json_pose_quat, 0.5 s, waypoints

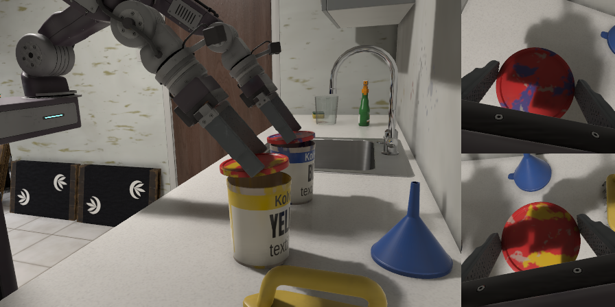R 690 -43 169, 62 15 -77, 22 -97 0, 107. L 692 240 160, 59 5 -81, 8 -100 0, 107. Camera 849 -575 301, -34 91 -22, 94 34 -4
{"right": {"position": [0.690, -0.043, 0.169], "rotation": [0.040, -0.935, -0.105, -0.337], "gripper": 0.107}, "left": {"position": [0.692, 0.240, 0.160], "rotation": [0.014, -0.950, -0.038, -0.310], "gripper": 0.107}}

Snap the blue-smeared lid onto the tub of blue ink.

{"right": {"position": [0.689, -0.043, 0.169], "gripper": 0.098}, "left": {"position": [0.698, 0.240, 0.149], "rotation": [0.011, -0.955, -0.039, -0.294], "gripper": 0.098}}
